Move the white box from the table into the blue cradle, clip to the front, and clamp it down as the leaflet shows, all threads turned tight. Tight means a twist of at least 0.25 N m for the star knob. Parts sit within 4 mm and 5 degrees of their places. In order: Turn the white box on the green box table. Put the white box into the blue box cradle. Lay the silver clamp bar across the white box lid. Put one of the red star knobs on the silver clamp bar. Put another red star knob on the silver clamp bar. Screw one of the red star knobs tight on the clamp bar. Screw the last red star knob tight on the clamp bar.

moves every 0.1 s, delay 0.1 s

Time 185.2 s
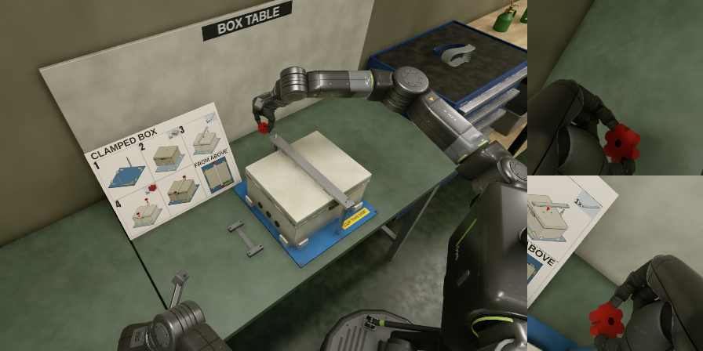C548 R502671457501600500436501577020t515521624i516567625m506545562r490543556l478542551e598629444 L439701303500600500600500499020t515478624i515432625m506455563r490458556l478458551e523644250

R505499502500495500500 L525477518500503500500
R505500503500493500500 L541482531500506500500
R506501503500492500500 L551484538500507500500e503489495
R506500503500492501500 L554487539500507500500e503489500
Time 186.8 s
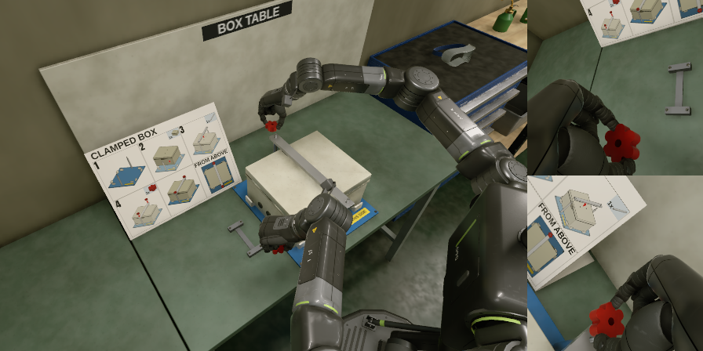C548 R509673461501600500410501544020t516521624i515567625m506545562r490543556l478542551e609634452 L515682361500600500593500464020t515478624i515432625m506455563r490458556l478458551e522627276

R505501502500492500500 L553490538500507499500
R504501501500492501500 L553489538500507500500
R505501501500492500500 L552490537500507500500
R505502501500492500500 L553490538500508500500e517490550
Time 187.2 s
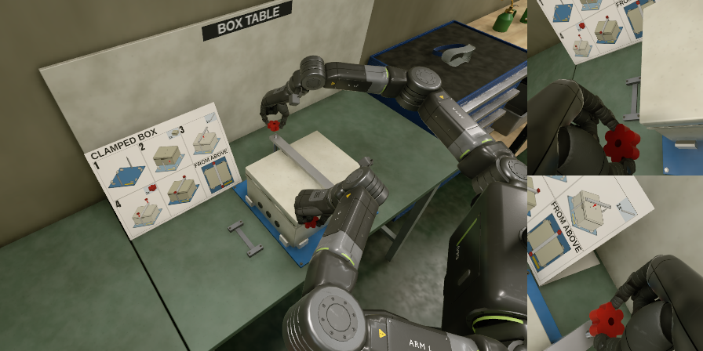C548 R510674462500600500406500533020t516521624i515567625m506545562r490543556l478542551e612636454 L537678377500600500589500454020t515478624i515432625m506455563r490458556l478458551e525622297

R504503500500493500500 L552490537500507499500e522490550
R503505500500495500500 L550492535501507499500e523493546
R502505499500497500500 L537500525501505500500
R501504499t500518496 L522506515501503500500
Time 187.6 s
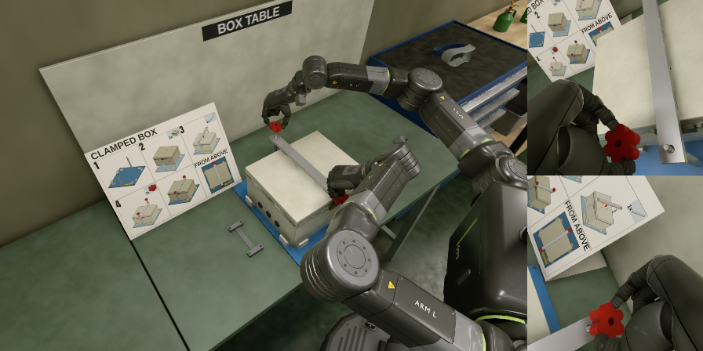C548 R512676463501600500403501525020t516521624i515567625m506545562r490543556l478542551e613637455 L559676394500600500583500445020t515478624i515432625m506455563r490458556l478458551e534619315

R500502498 L509506505
hold
hold
R501498498
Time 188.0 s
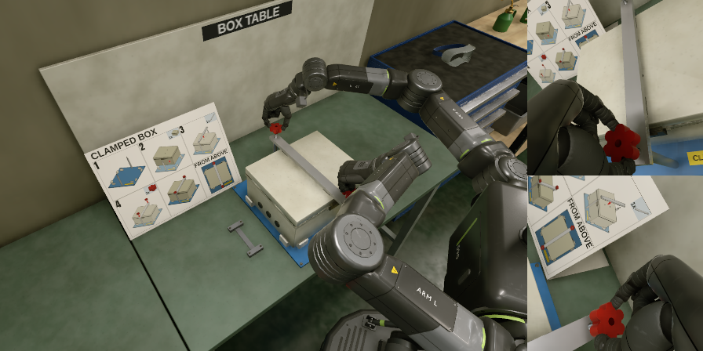C548 R512677463501600500403501524020t515521624i515567625m506545562r490543556l478542551e613638455 L561677396501600500583499444020t515478624i515432625m506455563r490458556l478458551e535620318

hold
hold
hold
R500498498 L500499497
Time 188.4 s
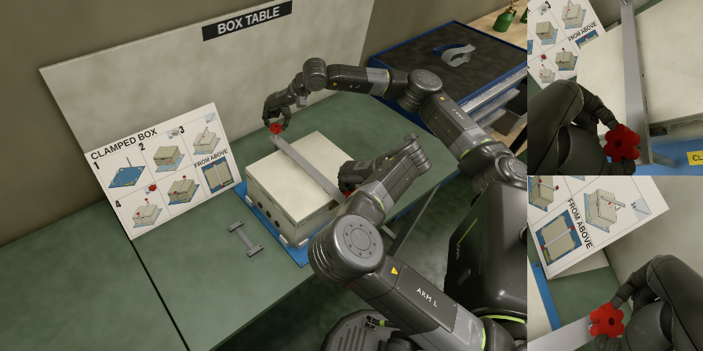C548 R512677463501600500403501524020t515521624i515567625m506545562r490543556l478542551e613638455 L562677396501600500583499444020t515478624i515432625m506455563r490458556l478458551e535620318

hold
hold
R501498498
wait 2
R501499497507500500500 L500501498500501501500
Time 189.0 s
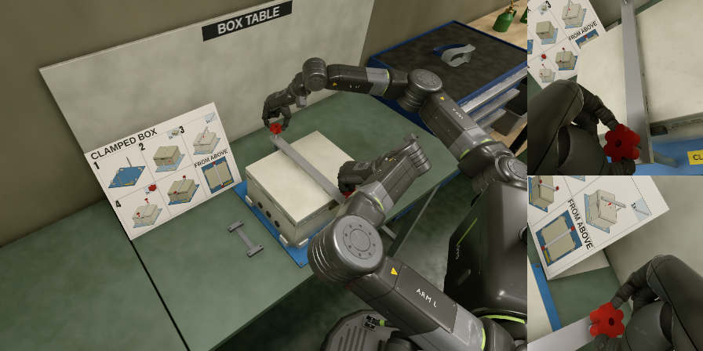C548 R512677463501600500403501524020t515521624i515567625m506545562r490543556l478542551e613638455 L561677395501600500583499444020t515478624i515432625m506455563r490458556l478458551e535620317

R500500495512500500500 L500503498
R500501495510500500500 L501504498
R501502497 L501503498
R501503499 L501503499
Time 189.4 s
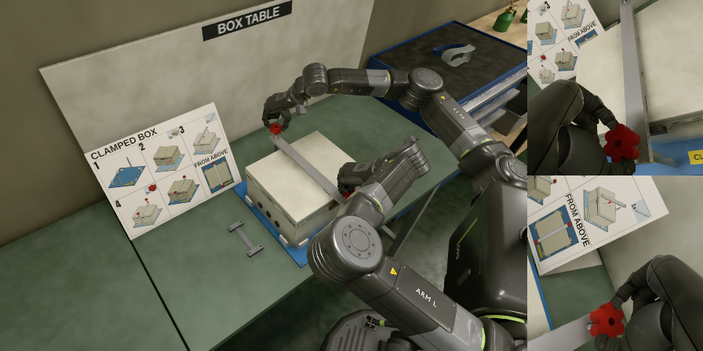C548 R512678462501599512403498524020t515521624i515567625m506545562r490543556l478542551e613637455 L561679395500600500582500443020t515478624i515432625m506455563r490458556l478458551e534621318

R501503499 L501504499
R501503499 L501504498
R501503498 L500504498
R500502498 L500502498
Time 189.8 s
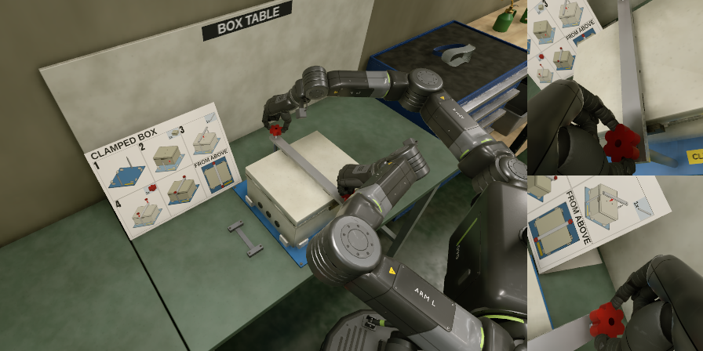C548 R512680463501599512403498524020t515521624i515567625m506545562r490543556l478542551e614637455 L561681395500600500582500443020t515478624i515432625m506455563r490458556l478458551e534622318

hold
hold
hold
R501500499t500518495i503483495 L501500499
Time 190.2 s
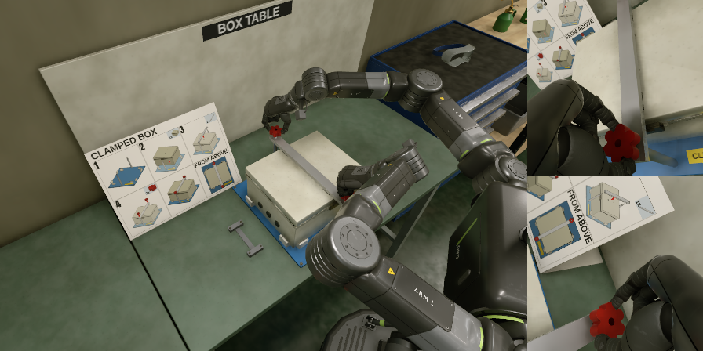C548 R512680462501599512403498524020t515521624i515567625m506545562r490543556l478542551e613638455 L561682395500600500582500443020t515478624i515432625m506455563r490458556l478458551e534622318

R501502499 L501502499
R501503499 L500504498
R501503498500501499500 L500503498
R501501499501506500500 L500501499500505500500
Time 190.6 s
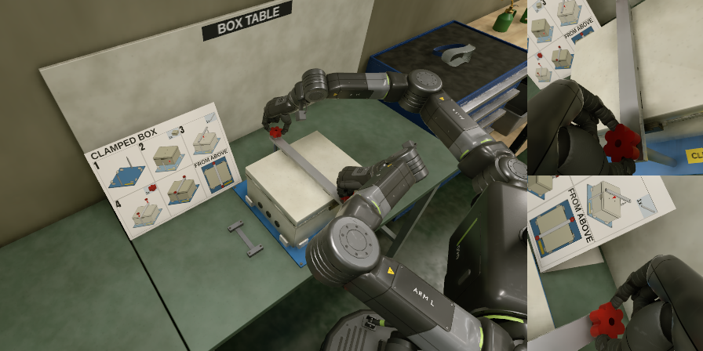C548 R512682462501599512403498524020t515521624i515567625m506545562r490543556l478542551e613638455 L561683395500600500582500443020t515478624i515432625m506455563r490458556l478458551e534623318

R500501500500513500500 L500501499500513500500
R500501500500524500500 L501501499500524500500
R500501501500534499500 L501501499500534500500e484508475
R500501501500541499500 L501501499500541500500
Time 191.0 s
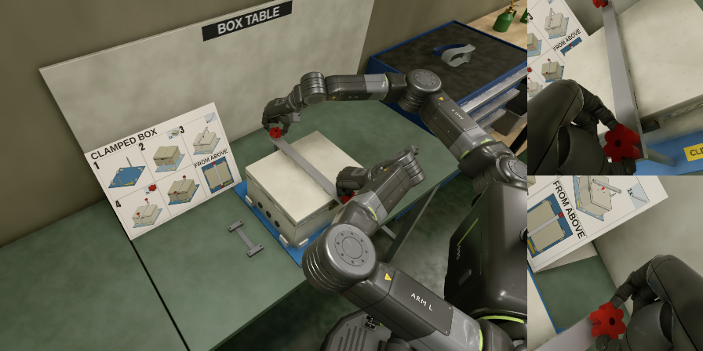C548 R512682462503599511412498547020t513521624i515568625m506545562r490543556l478542551e609636453 L562683395500600500567500426020t516478624i515432625m506455563r490458556l478458551e530625312

R500500501500540499500 L501500498500540500500
R501500500501527500500t503518496 L501500499501526500500
L501500499501511500500
Lt498483497m500500499r500499500
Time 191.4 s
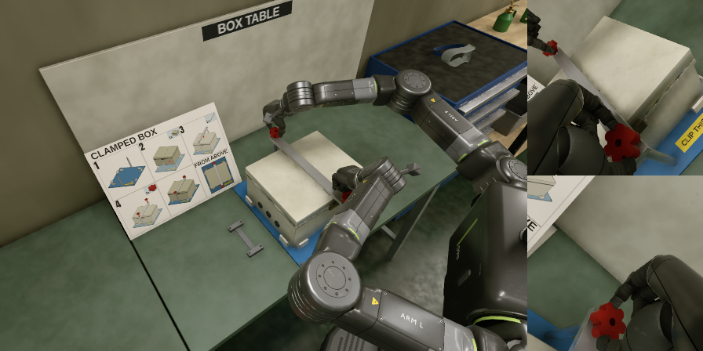C548 R511682463508599509441498581020t513521624i515567625m506545562r490543556l478542551e602634448 L562683395499600500528500404020t516478624i515432625m506455563r490458556l478458551e526630305

Rt504519496
hold
Rt502510498i501492498 Lt500491498i501508498
Rt499500500i500499500 Lt501500500i500501500m500500501r500501500
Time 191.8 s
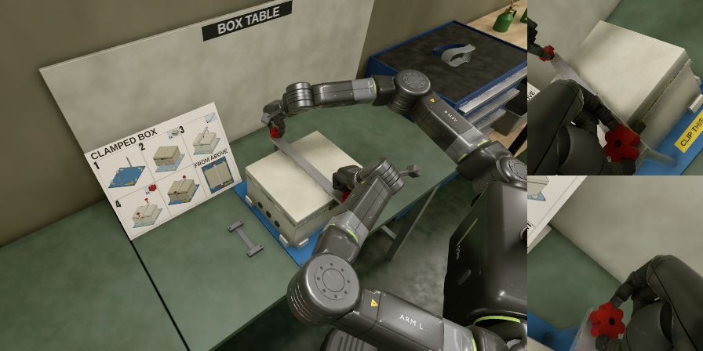C548 R512682463508599509441498581021t514521624i515568625m506545562r490543556l478542551e602634448 L562683395499600500528500404021t515479624i515431625m506455562r490457556l478458551e525630305

Rt499499500i500501500 Lt501501500i500499500
Rt499498500i500501500 Lt501502500i500499500
R501500499t500498500i500501500 L500500498t500502500i500498500
Rt500497500i500502500 Lt500502500i500498500
Rt501492500i500510500m500499504r500498504l500499503 Lt500507500i500490500m500501504r500500503l500501503
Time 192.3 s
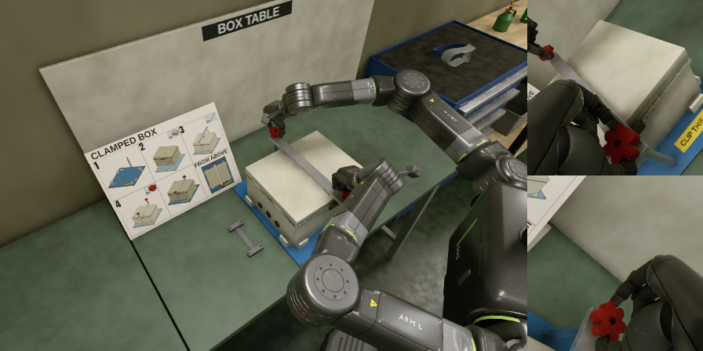C548 R512682463508599509441498581024t514518624i515570626m506545562r490543556l478542551e602634448 L561683395499600500527500404024t515482624i515429625m506455563r490458556l478458551e525630305

Rt501493500i500511500m500499506 Lt500506500m500500506r500501504
Rt501497500m500500506r500498507l501498506 Li500493500m500500506r500503504l501502506
Rm500500506l501499503 Lm500500506r500501506l500501503
Rm500500506r500500504l500501503 Lm500501505l500500503
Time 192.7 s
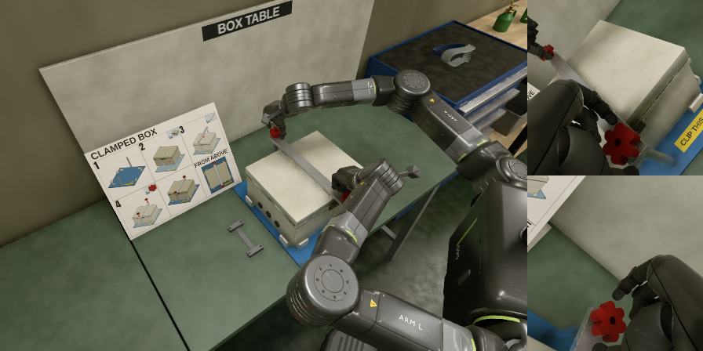C548 R512682463508599509441498581035t514512624i515581626m506544570r490540563l478540556e602634448 L562683395499600500527500404035t515488624i515419625m506456571r490461562l478460556e525630305

Rr500500502l500500502 Ll500500502
R501499499498490500500r500500502 L501499499500490500500r500500502
R502501499495471502500 L501500498500471500500l500500501e511487518
R504503500493458503500r500500501l501500501 L502501498500458500500l501500501
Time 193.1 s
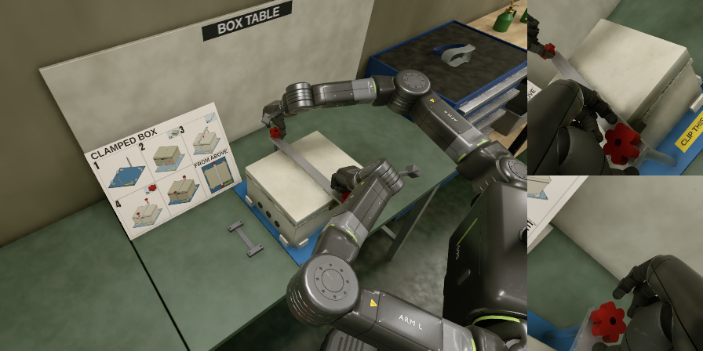C548 R511683463507600507428500570035t515512624i515581626m506544574r490540565l478540558e606636451 L561684395500600500544500410035t515488624i515419625m506457574r490460566l478460558e527628308

R506503500493454504500e530514518 L502500499500454500500
R504500500494462504500e518510510 L501499499500462500500
R501499499497479503500l500499501 L500500497500479501500l500501501
L499500496500493501500
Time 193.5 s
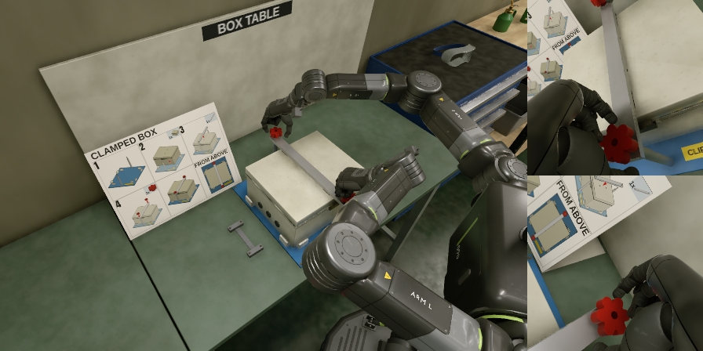C548 R513684463501600501404500527035t515512624i515581626m506544574r490540566l479540559e614640456 L562684396500600500581500442035t515488624i515419625m506457574r490460566l479460559e534623318

R499499497500499500500
hold
hold
hold
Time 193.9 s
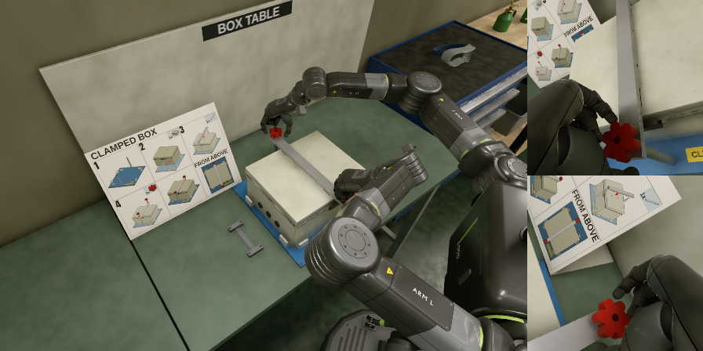C548 R512684463500600501403500525035t515512624i515581626m506544574r490540566l479539560e614640456 L562684395499600500583501444035t515488624i515419625m506457574r490460566l479461560e534623319

hold
R506497492 L503497492
R511496489 L507496487
R513496498 L512496493
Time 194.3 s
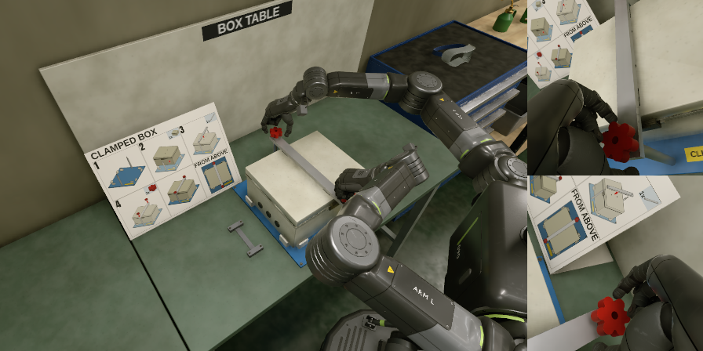C548 R514684462500600500403500525035t515512624i515581626m506544574r490540566l479539560e617640457 L562684393499600500583501444035t515488624i515419625m506457574r490460566l479461560e534623318

R513498510 L517498504
R516499514 L520499507
R520499510i499493500 L523499503
R522498500500500500500i499491500 L521499493i502510500
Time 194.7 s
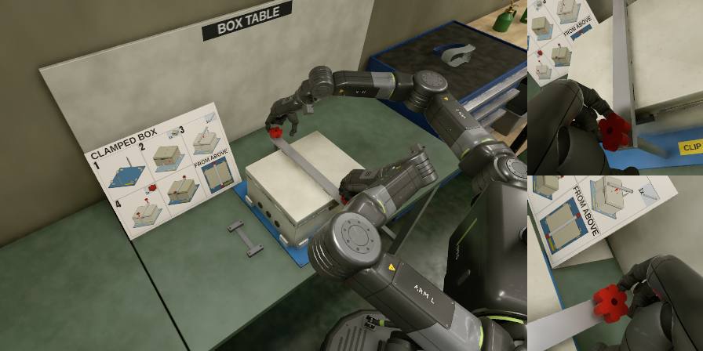C548 R520684465500600500403500525039t515512624i515588625m506544574r490540566l479539560e622641459 L569683395499600500583501444040t515488624i514410625m506457574r490460566l479461560e537622323

R520498490i500489500 L518499484i501512500
R513497481i501489500 L508499477i500514500
R504497475i502491500 L497500475i499513500e494496488
R493499476 L486500479i498506500
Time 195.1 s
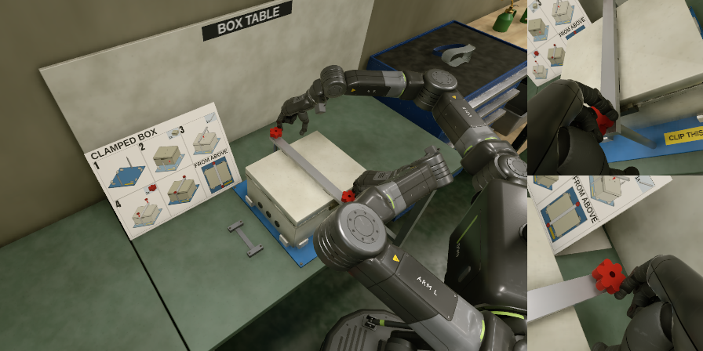C548 R527683463500600500403499525033t515512624i513577625m506544574r490540566l479539560e628641460 L575683390499600500582501442033t515488624i518424625m506457574r490460566l479461560e536621321

R485501480i502500500 L479500487i498500500
R481501491i502505500 L478500498499499499500i497495500
R480502501i501508500 L480501507i497491501
R482502510i500510501 L486501516i498488501
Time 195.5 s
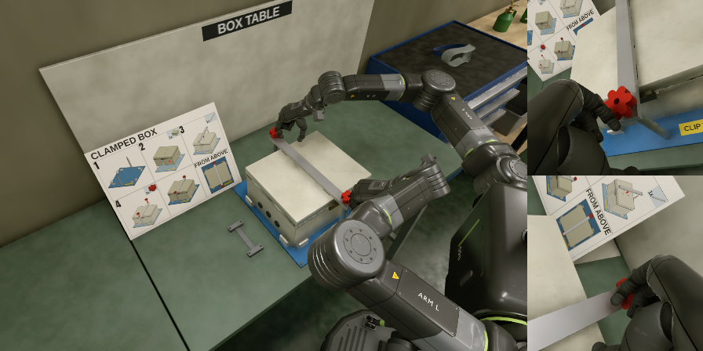C548 R521683455500600501403500524030t515513624i517571624m506544574r490540566l479539560e621641458 L567683385500600500582500443029t515488624i515431624m506457574r490460566l479461560e533621315

R487502517i499512501 L493501521i499486501
R496501522i498511501 L503501523i500488500
R506501524i498509500 L513501521i501494500
R515500518 L520500512i502499500
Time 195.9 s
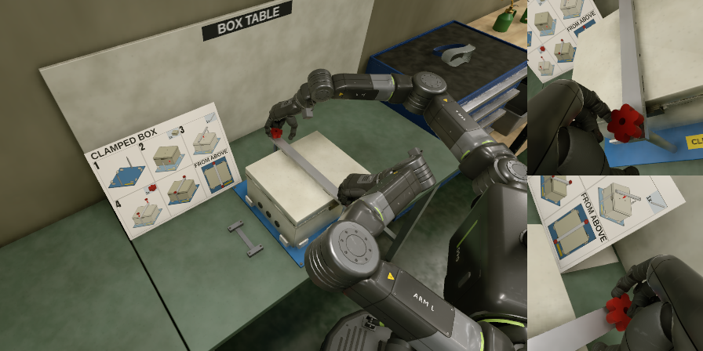C548 R516684463500600500403500524038t515513624i517588625m506544574r490540566l479539560e619641458 L565684393500600499583500444038t515488624i513412625m506457574r490460566l479461560e535623320

R520498509i497497500e516498505 L523499501i503503500
R521497498i497494500 L520498490i503506501
R518498489i498491500 L515499483i501510501
R511499481i501489500 L506499478i499513501
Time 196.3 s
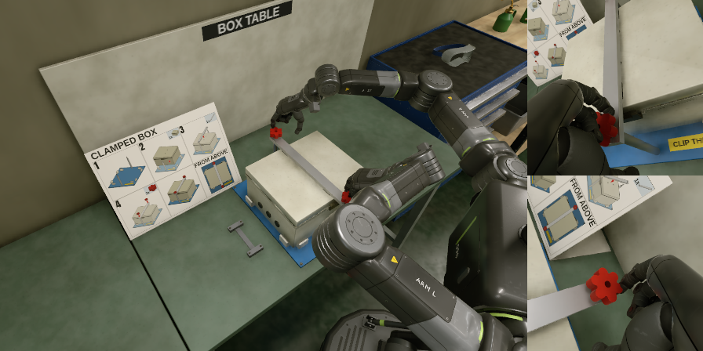C548 R525684465500600500403500525039t515512624i512589625m506544574r490540566l479539560e627641460 L573683393500600500582500443040t515488624i518409625m506457574r490460566l479461560e538622323

R504498476i502489501 L497499476i497514500
R494498475i502492500 L485500478i496510499
R484499478i502498500 L478500485i497502499
R479501489i502503500 L477501497i497496500
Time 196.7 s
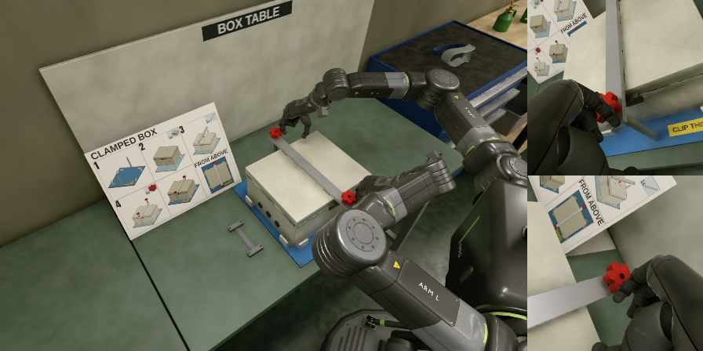C548 R525683458499600501403499525031t515512624i514574625m506544574r490540566l479539560e625640459 L572683386499600500582501443030t515488624i517428625m506457574r490460566l479461560e534622317

R478503501i501506501 L479502508i498493500
R483503512i500508501 L486501517i498490501e502502504
R488502519i499510501 L494501522i499488501e506501510
R497501522i498510501 L505500522i500490501e509501515
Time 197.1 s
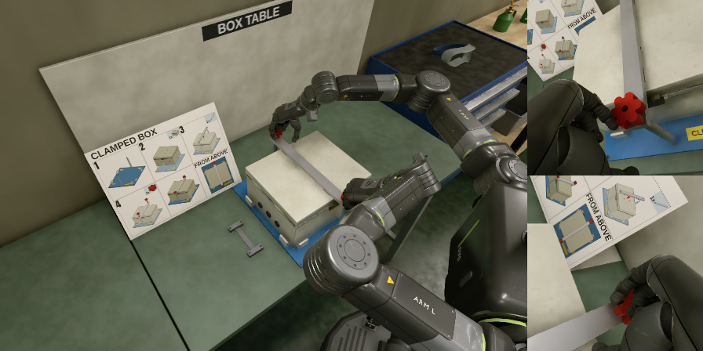C548 R517683457500600500403500524032t515513624i517576625m506544574r490540566l479539560e618641457 L564683388500600500583500444033t515488624i513422625m506457574r490460566l479461560e533623316

R507501524i498508500 L513500519i501496500e511499517
R515500517i498501500 L520500510i502500500e510499515
R520498509i498497500 L523499501i503504500
R521498497i498494500 L520499490i503507500
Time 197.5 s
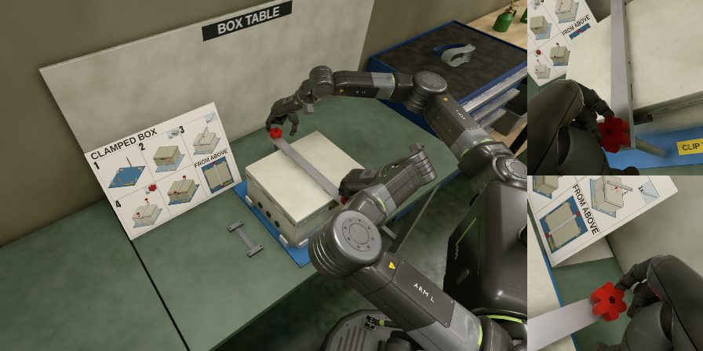C548 R520684466500600500403500524040t515512624i515590625m506544574r490540566l479539560e623641459 L570684395500600500583500444040t515488624i514409625m506457574r490460566l479461560e537622323

R518498488i499491500 L514499483i502511500
R511498481i501490500 L506499477i499513500
R503498476i503490500 L496499476i497513500
R493498475i503493500 L485500478i496508500
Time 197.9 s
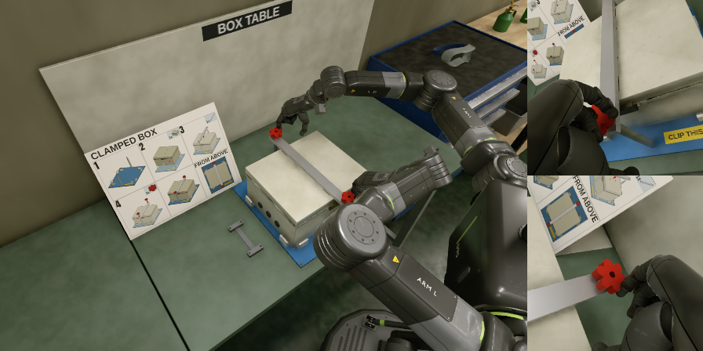C548 R527684463500600500403499526035t515512624i513581625m506544574r490540566l479539560e628641460 L575684390500600500582500442034t515488624i519421625m506457574r490460566l479461560e536621321

R484500479e487497497 L478500486
R479502490i501504500e483497496 L477501498i497495500
R479502501i501507500e482498495 L480501509i498492501
R483502512i500509501 L487502517i498490501
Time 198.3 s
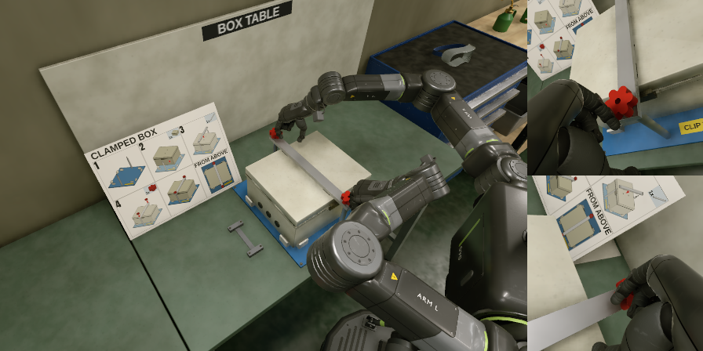C548 R519683455500600501403500524031t515513624i517573624m506544574r490540566l479539560e621640458 L566683385500600500583500444030t515488624i514429624m506457574r490460566l479461560e533622315

R488502519i499511501 L494501522i499488501
R497501522i498510501 L505501522i500490500
R507501523i498506500 L514500519i502496500
R516499517i498501500 L521499510
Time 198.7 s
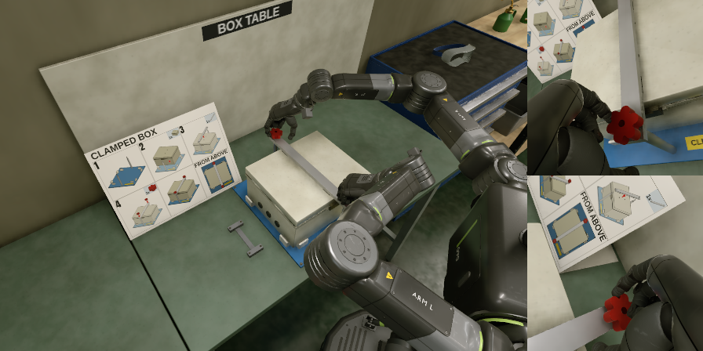C548 R516684462500600500403500524038t515513624i517586626m506544574r490540566l479539560e619641458 L565684392500600499583500444038t515488624i512413625m506457574r490460566l479461560e535623320

R521498508i498497500 L523499500i503504500
R521498496i498494500 L520499490i502507500e506495505
R518498487i499491500 L514499482i501510500
R511498480i501490500 L505499477i499513500
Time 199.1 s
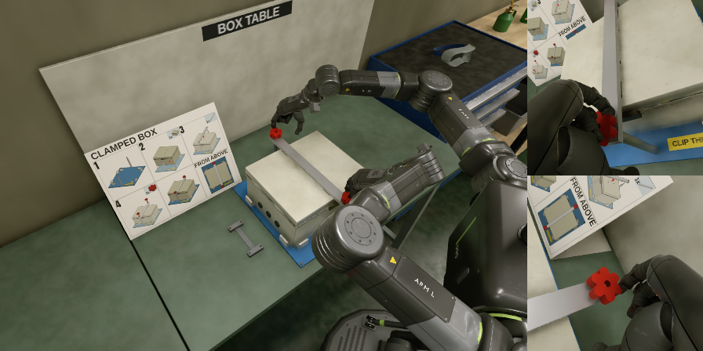C548 R524684466500600500403500525039t515512624i512589625m506544574r490540566l479539560e627642460 L573684394500600500582500443040t515488624i517409625m506457574r490460566l479461560e538622323

R502498476i503490500 L495499476i498513500
R492498475i502493500 L484499479i497508500
R483500480i502499500 L478500487i498500500
R479501491i502504501 L477501498i497495500
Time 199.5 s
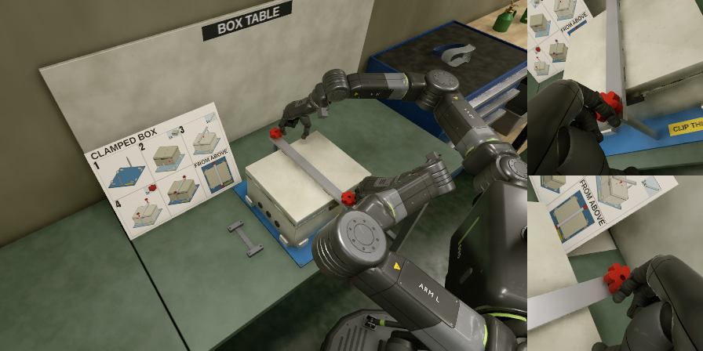C548 R524683456500600501403499525031t515512624i515573625m506544574r490540566l479539560e625641459 L570683385500600500582501443030t515488624i517429625m506457574r490460566l479461560e534622316

R479502502i501507501 L480502509i497492501
R483502512i500509501 L487501517i497490501
R487502519i499510500 L493501522i499488501
R487501519i498510500 L495501523i500490500
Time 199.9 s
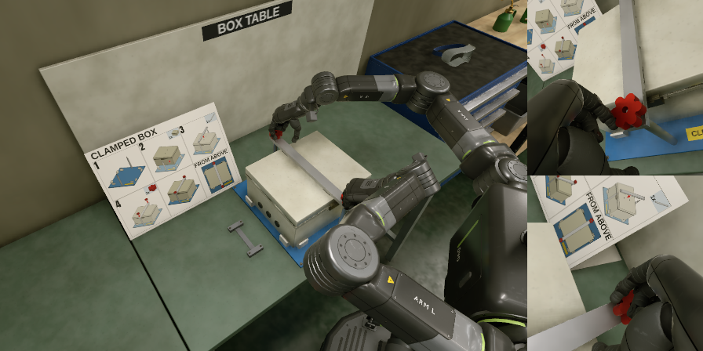C548 R516684458500600500403500524034t515513624i517579625m506544574r490540566l479539560e618641457 L564684389500600500583500444035t515488624i513419625m506457574r490460566l479461560e533623317

R488501517i498507500 L494500520i501495500
R492499508i497502500 L496499511i502499500
Ri499498500e495495498 Li501503500
Ri500496500 Li501504500
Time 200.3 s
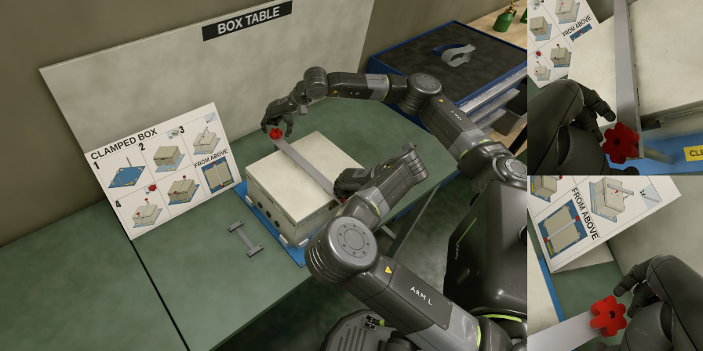C548 R513684464500600500403500524037t515512624i514585625m506544574r490540566l479539560e615641456 L562684396500600499582500443037t515488624i515416625m506457574r490460566l479461560e534624319

hold
hold
L500499500
L500499500
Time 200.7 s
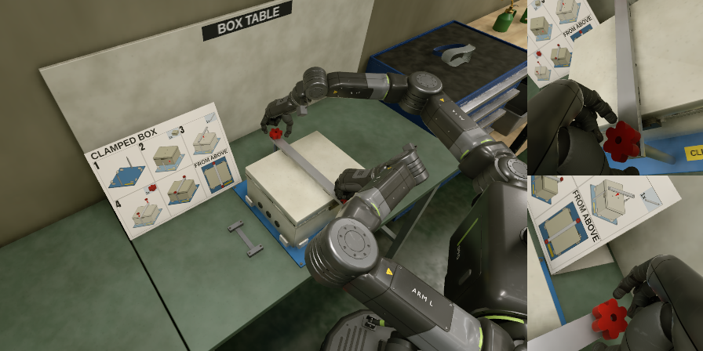C548 R513684463500600500403500524035t515512624i515582625m506544574r490540566l479539560e614640456 L562684395500600500583500444035t515488624i515418625m506457574r490460566l479461560e534624319

R500499500 L500499500
hold
hold
hold
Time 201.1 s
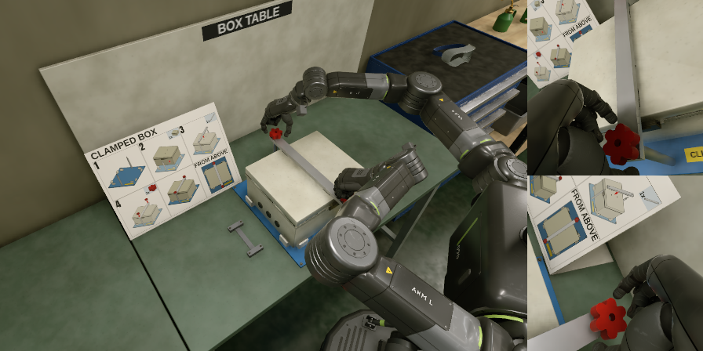C548 R512684463500600500403500524035t515512624i515582625m506544574r490540566l479539560e614640456 L562684395500600500583500444035t515488624i515418625m506457574r490460566l479461560e534624319

R501499499
hold
R504499499 L503499497
R510500498 L508500494
R515500501 L514500495
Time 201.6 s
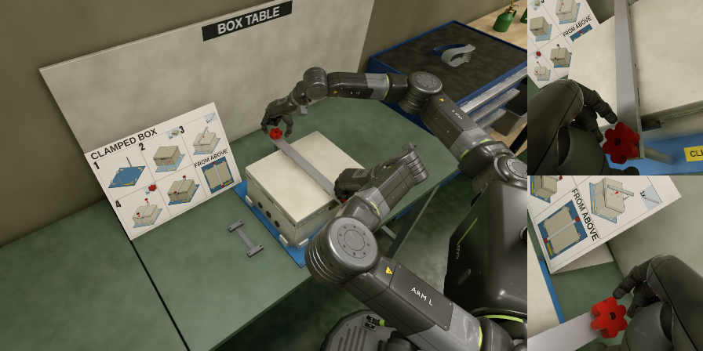C548 R514685463500600500403500524035t515512624i515582625m506544574r490540566l479539560e616641457 L563684394500600500583500444035t515488624i515418625m506457574r490460566l479461560e534624319

R518499506 L519500500
R519498508 L521500501
R520499504i500494500 L522500497i501505500e510495511
R520498503i500491500 L522499496i501509500
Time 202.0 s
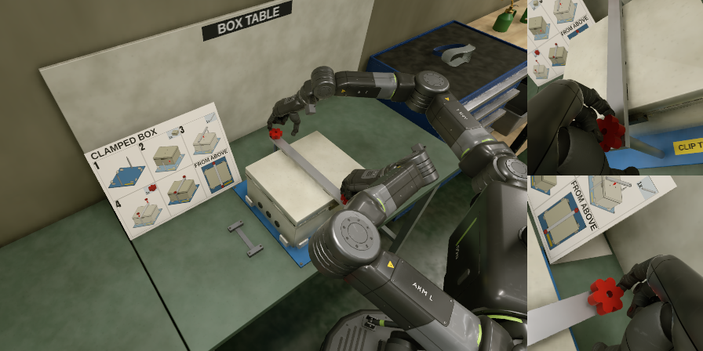C548 R521685466500600500403499524040t515512624i515592625m506544574r490540566l479539560e623641459 L570685395500600500583500444041t515488624i514407625m506457574r490460566l479461560e537623323

R518497508i500487500 L522498501i501514501
R505496509i501484500 L510497507i501518501
R483496505i500497500 L487497511
R468499494i500503500 L468499506i500499500
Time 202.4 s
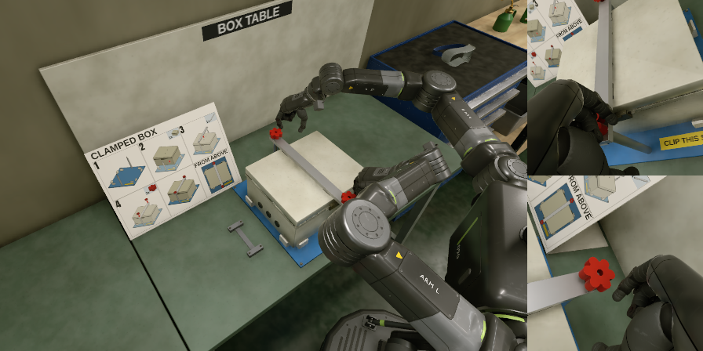C548 R523684469500600500403500525033t515512624i515577625m506544574r490540566l479539560e623642459 L573684398499600500582500443033t515488624i516423626m506457574r490460566l479461560e539623326

R466501481 L463501493i500496500
R477500478 L472500487
R492498487 L489498491i500498500
hold
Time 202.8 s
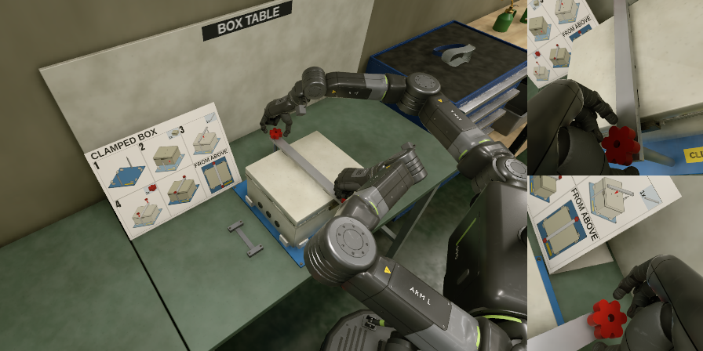C548 R512684463500600501403500524035t515513624i515581625m506544574r490540566l479539560e614641456 L561684395500600500582500443035t515488624i515419626m506457574r490460566l479461560e534624319

hold
hold
hold
hold
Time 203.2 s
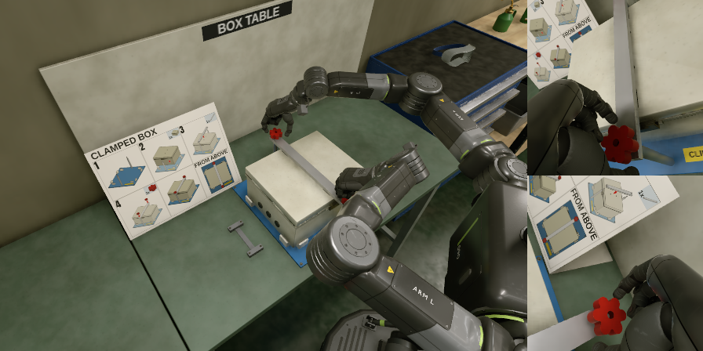C548 R513684464500600500403500524035t515513624i515581625m506544574r490540566l479539560e614641456 L562684395500600500583500443035t515488624i515419626m506457574r490460566l479461560e534624319

R499499497 L499499497
R500498496 L499499497
R500498496 L500499497
hold
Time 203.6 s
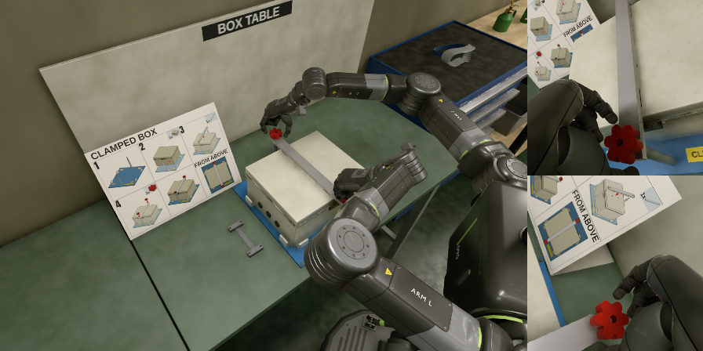C548 R512684463500600500403500524035t515513624i515581625m506544574r490540566l479539560e614641456 L561684395500600500583500444035t515488624i515419626m506457574r490460566l479461560e534624318

hold
R500499499500516500500 L500499499500516500500
R500499498500531500500 L500499499500532500500e484506475
R500498497500538500500 L499499497501539500500
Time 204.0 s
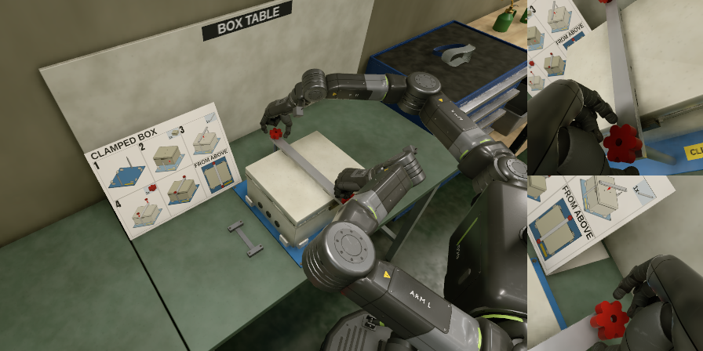C548 R512684463500600500410500544035t515513624i515581625m506544574r490540566l479539560e613639455 L561684395500600499568500427035t515488624i515419626m506457574r490460566l479461560e530626313

R500497497501537500500 L500499497501537500500
R500498499501524500500 L501499498501525500500
hold
R502499501500502500500
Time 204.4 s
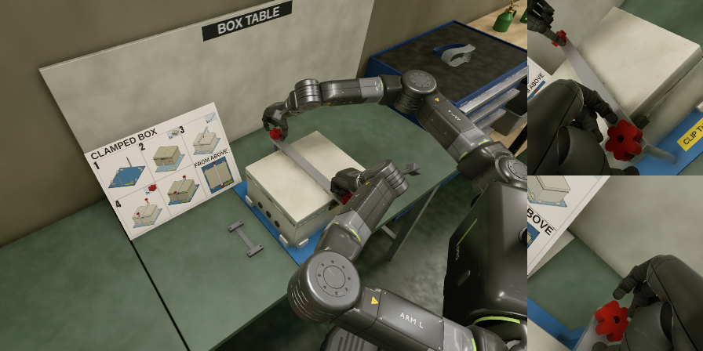C548 R512684462500600500431500572035t515513624i515581625m506544574r490540566l479539560e608637453 L561684394500600500538500408035t515488624i515419626m506457574r490460566l479461560e526629306

hold
hold
hold
hold
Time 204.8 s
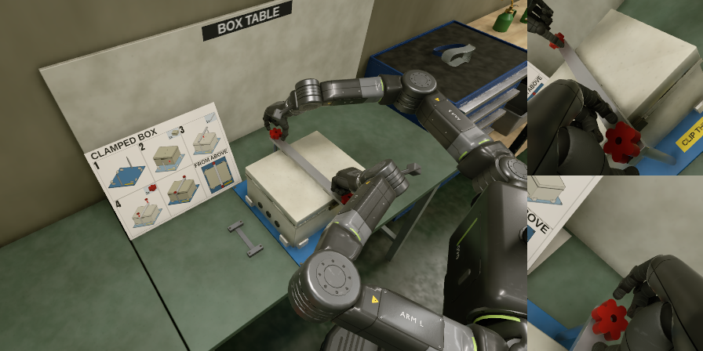C548 R512684463500600500432500573035t515513624i515581625m506544574r490540566l479539560e608637453 L561684395500600500538500408035t515488624i515419626m506457574r490460566l479461560e526629306

R501498498 L501499499
R502498499 L502499499
hold
hold
